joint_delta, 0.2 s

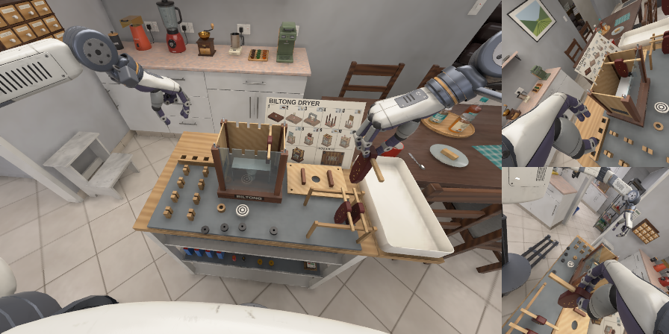R joints 80 63 -60 106 118 -86 -44, 458 -233 392, 0 0 -100, 0 100 0, 11, tips 14 34 124, 23 60 125, 6 60 125, -10 42 56, -22 42 51. L joints 111 64 -103 100 104 -57 -6, 568 277 368, 0 0 -100, -77 64 0, 39, tips 15 -20 124, 23 -73 126, 6 -73 125, -10 -40 66, -22 -39 59. Torso joints 863. Base. Head 6 50. Camera 127 8 691, 64 7 -76, 11 -99 0

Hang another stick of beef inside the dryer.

R553419504450493467556489t501517494i499492497m500493497r499501500l501500500 L501499496497502502496500t500500500i500500500m500500500r500500500l500500500 B500500500
